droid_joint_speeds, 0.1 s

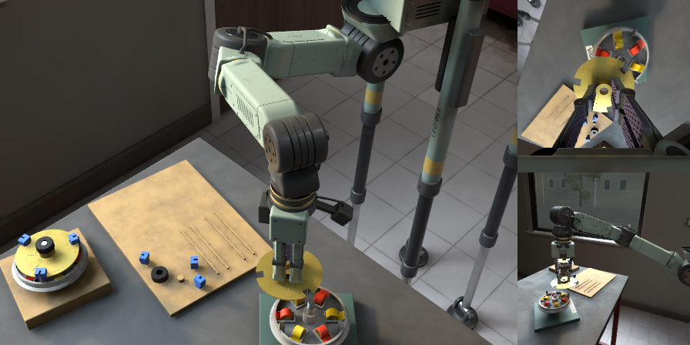R joints -11 108 -81 74 -74 104 -60, 599 443 962, 0 0 -100, 53 85 0, 25. Torso joints 575. Base. Camera 889 1048 1780, -27 -68 -68, -93 37 0

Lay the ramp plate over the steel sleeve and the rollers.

[-0.39, -0.05, -0.05, -0.41, -0.11, 0.01, -0.76, 1.00, 0.000, 0.000, 0.000, 0.00]
